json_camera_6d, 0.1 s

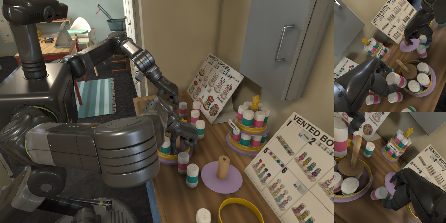R 62 133 789, 2 85 53, 91 -23 34, 36, tips 15 12 124, 15 82 126, 6 44 74, -10 40 66, -22 39 59. L 6 -16 912, 2 85 53, -96 -13 24, 21, tips 16 -22 124, 15 -71 125, 6 -45 62, -10 -43 56, -22 -42 51. Base. Camera 675, -2 -85 -53
{"right": {"position": [0.062, 0.133, 0.789], "rotation": [-0.406, -0.478, 0.779, 0.914, -0.228, 0.336], "gripper": 0.036, "thumb": [0.015, 0.012, 0.124], "index": [0.015, 0.082, 0.126], "middle": [0.006, 0.044, 0.074], "ring": [-0.010, 0.040, 0.066], "little": [-0.022, 0.039, 0.059]}, "left": {"position": [0.006, -0.016, 0.912], "rotation": [-0.276, 0.514, -0.812, -0.961, -0.134, 0.241], "gripper": 0.021, "thumb": [0.016, -0.022, 0.124], "index": [0.015, -0.071, 0.125], "middle": [0.006, -0.045, 0.062], "ring": [-0.010, -0.043, 0.056], "little": [-0.022, -0.042, 0.051]}, "base": [0.000, 0.000, 0.000]}

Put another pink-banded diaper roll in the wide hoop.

{"right": {"position": [0.063, 0.154, 0.803], "rotation": [-0.405, -0.478, 0.779, 0.914, -0.228, 0.335], "gripper": 0.035, "thumb": [0.015, 0.013, 0.124], "index": [0.015, 0.080, 0.126], "middle": [0.006, 0.044, 0.074], "ring": [-0.010, 0.040, 0.066], "little": [-0.022, 0.039, 0.059]}, "left": {"position": [0.008, 0.003, 0.926], "rotation": [-0.275, 0.514, -0.812, -0.961, -0.131, 0.243], "gripper": 0.006, "thumb": [0.016, -0.036, 0.121], "index": [0.017, -0.057, 0.122], "middle": [0.006, -0.044, 0.063], "ring": [-0.011, -0.043, 0.055], "little": [-0.021, -0.041, 0.051]}, "base": [0.000, 0.000, 0.000]}
